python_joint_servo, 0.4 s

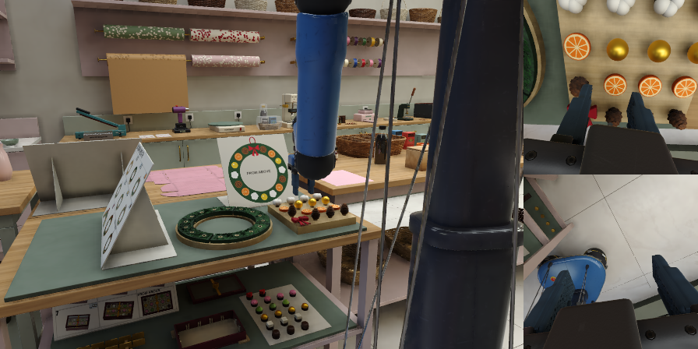R joints 23 29 84 0 -113 -23, 555 -415 210, 0 0 -100, 0 -100 0, 94. L joints -7 7 99 0 -106 16, 475 169 120, 0 0 -100, 16 -99 0, 44. Torso joints 831. Base. Camera -683 404 466, 97 -8 -24, -9 -100 -1
right.servo_j([0.397, 0.503, 1.466, 0.000, -1.969, -0.397])
right.gripper.move(0.094)
left.servo_j([-0.116, 0.122, 1.736, 0.000, -1.853, 0.279])
left.gripper.move(0.044)
torso.move(0.831)
base.move(0.000, 0.000, 0.000)

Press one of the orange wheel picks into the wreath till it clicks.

left.servo_j([-0.171, 0.090, 1.765, 0.000, -1.849, 0.032])
